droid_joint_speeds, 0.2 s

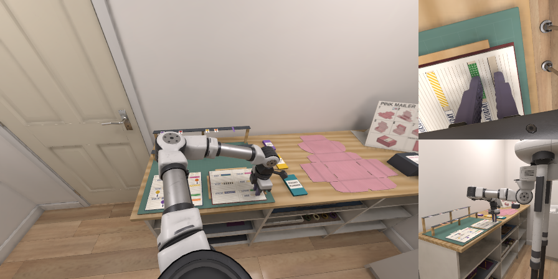R joints -21 95 103 113 88 76 -2, 604 -258 867, -4 -1 -100, -100 -2 4, 17. Torso joints 673. Base. Camera 255 -6 1477, 78 -5 -63, -7 -100 0

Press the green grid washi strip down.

[0.00, -0.01, 0.01, -0.01, 0.00, 0.00, 0.00, 0.85, -0.001, 0.000, 0.000, 0.00]
